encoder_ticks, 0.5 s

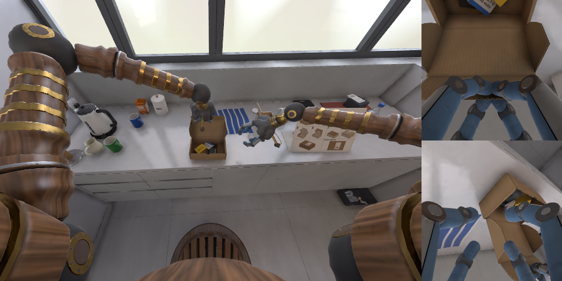R joints 67 91 -109 116 99 -40 -39, 638 -211 197, 20 54 -82, 12 81 57, 64, tips 0 -42 179, 42 0 179, 0 42 179, -42 0 178. L joints 26 109 -114 111 66 -60 50, 738 37 261, 50 0 -87, -60 72 -35, 3, tips 0 11 175, 10 1 175, -1 -11 175, -11 -1 175. Torso joints 390. Base. Head 0 52. Camera 111 -2 828, 62 0 -79, 0 -100 0
2805,3079,808,3363,3175,1590,1603,64,0,-42,179,42,0,179,0,42,179,-42,0,178,2341,3284,755,3314,2798,1361,2620,3,0,11,175,10,1,175,-1,-11,175,-11,-1,175,390,0,0,2048,2048,2635

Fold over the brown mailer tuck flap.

2805,3079,808,3362,3174,1590,1603,64,0,-42,179,42,0,179,0,42,179,-42,0,178,2319,3223,668,3422,2405,1227,2891,0,0,-6,163,-17,-2,155,1,16,154,18,0,153,391,0,0,2048,2047,2635
